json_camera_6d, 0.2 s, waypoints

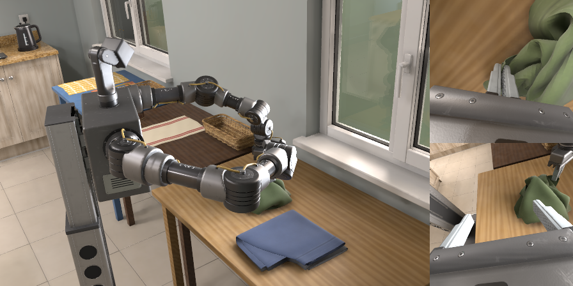R 129 109 1675, -44 17 88, 83 -29 47, 110. L 215 119 2048, 9 90 42, -41 42 -81, 4. Base. Camera 1836, -8 -90 -43
{"right": {"position": [0.129, 0.109, 1.675], "rotation": [-0.342, -0.940, 0.016, 0.832, -0.295, 0.469], "gripper": 0.110}, "left": {"position": [0.215, 0.119, 2.048], "rotation": [0.907, 0.104, -0.409, -0.413, 0.420, -0.808], "gripper": 0.004}, "base": [0.000, 0.000, 0.000]}

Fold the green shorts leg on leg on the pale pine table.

{"right": {"position": [0.129, 0.109, 1.675], "rotation": [-0.342, -0.939, 0.017, 0.832, -0.295, 0.469], "gripper": 0.110}, "left": {"position": [0.208, 0.082, 2.033], "rotation": [0.936, 0.042, -0.349, -0.331, 0.441, -0.834], "gripper": 0.000}, "base": [0.000, 0.000, 0.000]}
